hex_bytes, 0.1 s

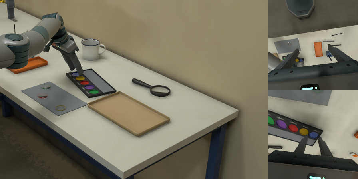R -215 805 1772, 32 90 30, -69 0 72, 46. L -503 548 1739, 0 100 0, -69 0 72, 128. Camera 838, 2 45 89, 100 -5 0

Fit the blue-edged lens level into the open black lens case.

7B3801718800800800538800800800800800800000
